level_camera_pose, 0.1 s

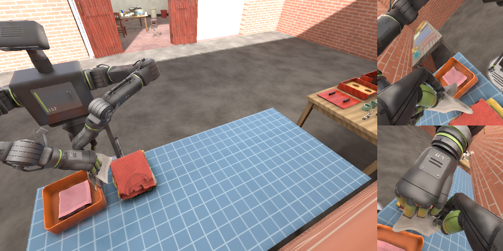R -371 573 376, -4 99 10, 90 0 44, 1, tips 17 34 125, 23 51 126, 4 50 125, -12 47 121, -28 49 109. L -407 574 446, 4 99 -9, 90 0 44, 0, tips 12 -39 124, 18 -53 125, 5 -53 127, -12 -47 122, -27 -50 109. Base. Camera 1607, 0 68 74, 100 0 0
R407643344496599510590500544001t500500500i500500500m500500500r500500500l500500500 L398643361504599491590500544000t500500500i500500500m500500500r500500500l500500500 B500500500

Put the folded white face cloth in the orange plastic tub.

R407643344496599510590500544000t502533485i496479491m501491495 Lt507471485i501516493m500511494
